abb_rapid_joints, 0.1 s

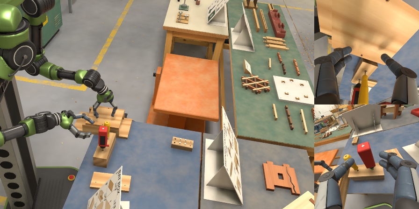R joints -50 -52 125 -113 -16 -130, 325 -139 1009, 92 -8 -38, -16 -97 -18, 57, tips 0 -38 146, 12 37 146, -12 37 147. L joints -26 -17 117 -14 -63 -144, 390 74 907, -2 -16 -99, 100 9 -3, 68, tips 0 43 146, 12 -42 146, -12 -42 147. Torso joints 738. Base. Camera 454 -1262 2108, 13 76 -64, 99 -9 9
T_ROB_R: MoveAbsJ [-50.0,-52.1,124.8,-113.4,-16.4,-130.3], vmax, fine, tool0;
T_ROB_R: g_MoveTo 57.5;
T_ROB_R: Set_thumb [0.0,-37.8,145.7];
T_ROB_R: Set_index [11.5,36.8,146.4];
T_ROB_R: Set_middle [-11.5,36.8,146.6];
T_ROB_L: MoveAbsJ [-25.5,-17.2,116.7,-13.6,-62.8,-143.7], vmax, fine, tool0;
T_ROB_L: g_MoveTo 68.3;
T_ROB_L: Set_thumb [0.0,43.2,145.6];
T_ROB_L: Set_index [11.5,-42.0,146.3];
T_ROB_L: Set_middle [-11.5,-42.3,146.5];
Set_torso [737.5];
Set_base [0.0,0.0,0.0];

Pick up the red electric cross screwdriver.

T_ROB_R: MoveAbsJ [-47.7,-52.0,122.6,-124.9,-11.7,-128.8], vmax, fine, tool0;
T_ROB_R: g_MoveTo 57.8;
T_ROB_R: Set_thumb [0.0,-38.0,145.7];
T_ROB_R: Set_index [11.5,36.6,146.4];
T_ROB_R: Set_middle [-11.5,36.6,146.6];
T_ROB_L: g_MoveTo 67.8;
T_ROB_L: Set_thumb [0.0,42.7,145.6];
T_ROB_L: Set_index [11.5,-42.4,146.3];
T_ROB_L: Set_middle [-11.5,-42.1,146.5];
Set_base [0.0,-0.1,0.0];
